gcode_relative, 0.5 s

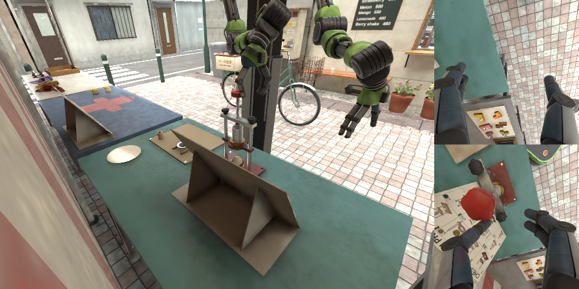R 644 -43 1142, -1 0 -100, -60 80 0, 56, tips 0 -36 145, 12 38 147, -12 38 146. L 663 327 1029, -1 -1 -100, -58 82 0, 126, tips 0 75 145, 12 -74 147, -12 -74 147. Base. Camera 1359 -36 1358, -84 -17 -52, -17 98 -4

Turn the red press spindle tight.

T1 G91 G1 X-59.2 Y-14.7 Z-1.1 A0.1 B-0.2 C3.7 S60.9
T1 M100 (thumb) 0.0 -2.7 -0.2
T2 G91 G1 X-1.6 Y-1.7 Z1.6 A0.1 B-0.1 C0.0 S126.1
M100 (base) 0.1 -0.3 0.0
